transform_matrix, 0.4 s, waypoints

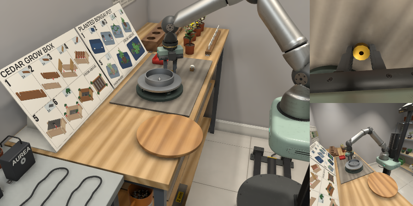R 604 -54 23, 0 0 -100, -86 -50 0, 30. Base. Camera 257 1136 636, 28 -80 -53, -95 -33 -2
matrix: 0.503 -0.864 -0.004 0.604 -0.864 -0.503 -0.001 -0.054 -0.001 0.004 -1.000 0.023; gripper: 0.030
base: 0.000 0.000 0.000

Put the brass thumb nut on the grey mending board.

gripper: 0.042
